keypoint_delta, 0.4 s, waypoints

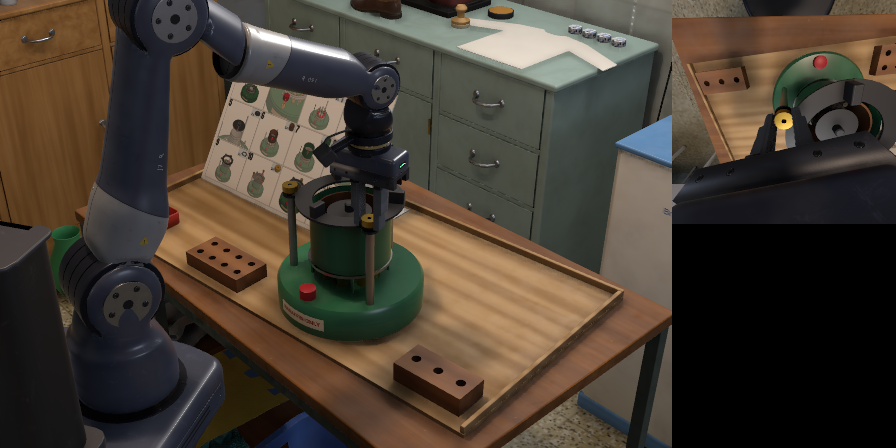R 39 720 1229, 0 100 0, -84 0 55, 24. Base. Camera 946, -1 51 86, 100 2 0

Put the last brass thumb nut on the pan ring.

R500500502518499506480500493 B500499500
